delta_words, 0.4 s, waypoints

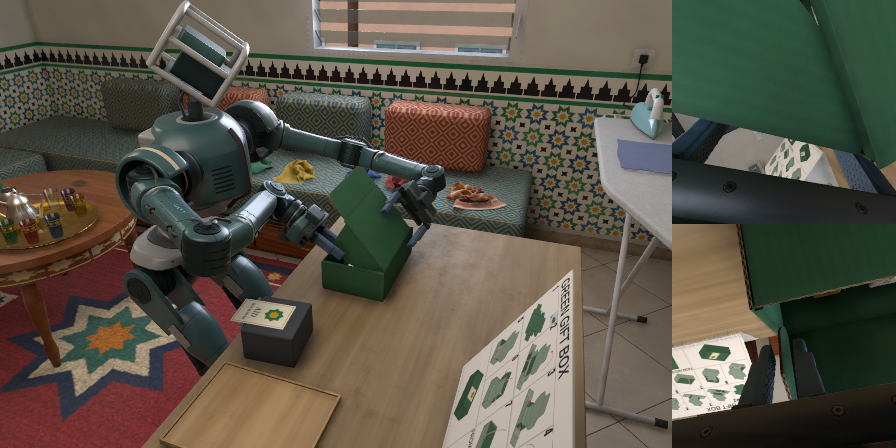R -2 614 1023, 78 53 -33, 38 0 92, 20. L 147 614 1137, -53 27 -80, 59 79 -13, 103. Base. Camera 725, -1 47 88, 100 2 0

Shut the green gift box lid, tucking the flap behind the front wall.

R left 6 up 4 away 2 tipleft 1 open 4 L down 1 tipaway 0 open 1 B500500500
